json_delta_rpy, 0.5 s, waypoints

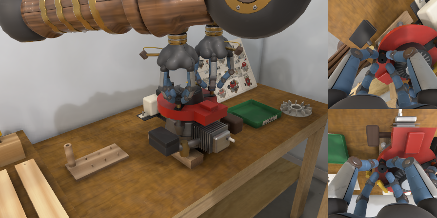R 583 -94 993, 0 0 -100, 58 81 0, 35, tips 0 -27 179, 27 0 179, 0 27 179, -27 0 178. L 556 68 993, 0 0 -100, 99 17 0, 34, tips 0 27 178, 27 0 178, 0 -27 179, -27 0 179. Base. Camera -173 508 1373, 79 -41 -45, -48 -88 -4

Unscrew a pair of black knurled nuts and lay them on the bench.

{"right": {"position": {"x": -0.9, "y": 0.0, "z": -6.8}, "rotation": {"roll": -0.1, "pitch": 0.1, "yaw": -42.6}, "grip": 0.10, "thumb": {"thumb_x": 0.0, "thumb_y": 10.0, "thumb_z": 0.0}, "index": {"index_x": -9.0, "index_y": 0.0, "index_z": 0.0}, "middle": {"middle_x": 0.0, "middle_y": -9.0, "middle_z": 0.0}, "ring": {"ring_x": 7.0, "ring_y": 0.0, "ring_z": 1.0}}, "left": {"position": {"x": 0.2, "y": 0.0, "z": -7.3}, "rotation": {"roll": 0.0, "pitch": -0.1, "yaw": -42.6}, "grip": 0.12, "thumb": {"thumb_x": 0.0, "thumb_y": -7.0, "thumb_z": 0.0}, "index": {"index_x": -8.0, "index_y": 0.0, "index_z": 0.0}, "middle": {"middle_x": 0.0, "middle_y": 8.0, "middle_z": 0.0}, "ring": {"ring_x": 8.0, "ring_y": 0.0, "ring_z": 0.0}}, "base": {"forward": 0.2, "left": -0.1, "turn_left": 0.0}}
